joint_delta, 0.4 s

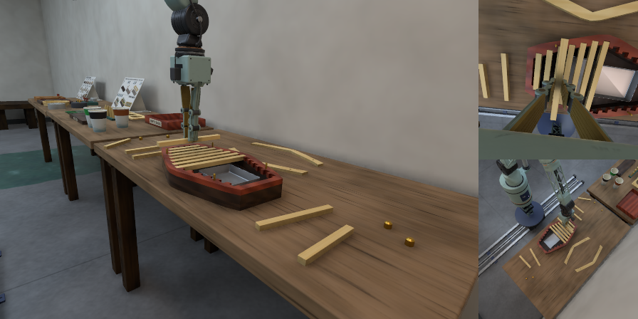R joints -3 41 111 2 28 3, 752 38 122, 0 2 -100, -4 -100 -2, 17. Torso joints 144. Camera 273 -741 307, 64 71 -29, 75 -66 4

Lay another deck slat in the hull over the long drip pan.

R575506491485505447483
